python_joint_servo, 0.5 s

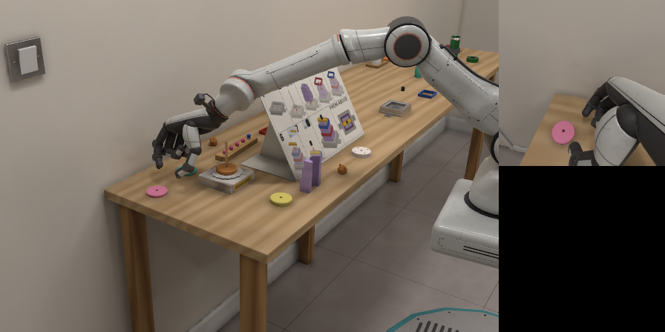R joints -20 44 71 -12 23 43, 851 322 56, 12 45 -89, 97 -26 0, 37, tips 21 26 166, 21 107 167, 9 62 105, -14 57 94, -31 55 85. Torso joints 404. Base. Camera -20 1462 744, 44 -79 -43, -88 -48 0
arm.servo_j([-0.341, 0.777, 1.233, -0.207, 0.406, 0.747])
arm.gripper.move(0.037)
arm.move_thumb(0.021, 0.026, 0.166)
arm.move_index(0.021, 0.107, 0.167)
arm.move_middle(0.009, 0.062, 0.105)
arm.move_ring(-0.014, 0.057, 0.094)
arm.move_little(-0.031, 0.055, 0.085)
torso.move(0.404)
base.move(0.000, 0.000, 0.000)

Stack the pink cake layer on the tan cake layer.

arm.servo_j([-0.367, 0.848, 1.164, -0.260, 0.407, 0.815])
arm.move_thumb(0.022, 0.026, 0.166)
arm.move_ring(-0.014, 0.057, 0.093)
arm.move_little(-0.030, 0.056, 0.084)
